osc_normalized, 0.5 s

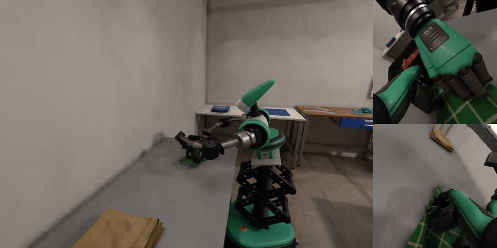R 436 176 14, 0 3 -100, 32 95 2, 28, tips 16 34 121, 20 74 124, 4 80 124, -12 81 121, -28 83 109. L 526 139 15, 0 -1 -100, 33 94 -1, 56, tips 15 -12 124, 21 -83 125, 4 -83 125, -13 -82 122, -27 -84 110. Base. Camera 23 1377 681, 38 -88 -29, -92 -40 -1

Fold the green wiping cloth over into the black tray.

[-0.001, 0.001, -0.002, 0.000, 0.000, 0.000, 0.14, -0.010, -0.106, 0.027, 0.006, 0.040, 0.007, 0.001, 0.012, 0.008, 0.000, 0.006, 0.000, 0.000, 0.005, 0.000, -0.002, -0.001, 0.007, 0.000, 0.000, 0.000, -0.03, 0.004, -0.105, -0.005, 0.001, 0.048, 0.003, 0.000, 0.023, -0.001, 0.000, 0.025, 0.002, -0.002, 0.016, 0.000, 0.000, 0.000, 0.000]
